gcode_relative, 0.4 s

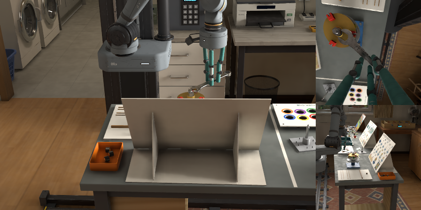R 292 379 939, 0 0 -100, -65 -76 0, 30. Base. Camera 1819 334 1593, -89 -10 -45, -9 100 -4

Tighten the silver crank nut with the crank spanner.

G91 G1 X7.7 Y-5.4 Z-0.4 A0.0 B0.0 C0.7 S0.3
